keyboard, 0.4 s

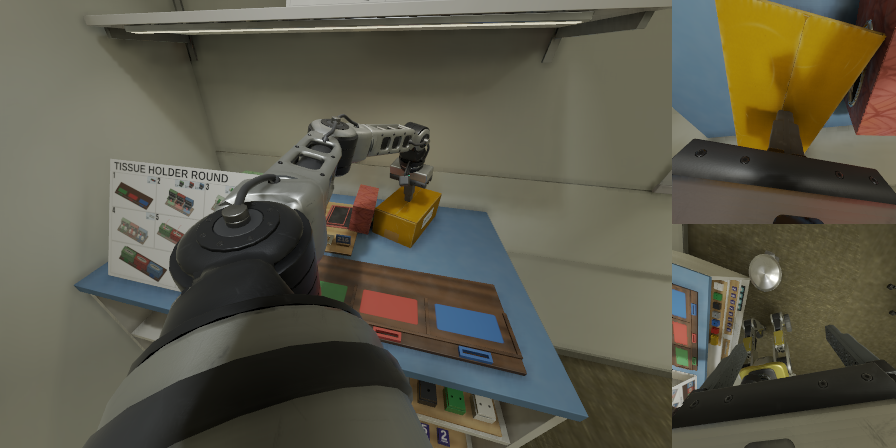R 352 46 -204, 0 100 0, 31 0 -95, 110. L 232 368 666, 17 96 23, -78 -2 62, 0. Base. Head 72 35. Camera 475, 0 58 81, 100 0 0

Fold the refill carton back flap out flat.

L> d25 f2 s36
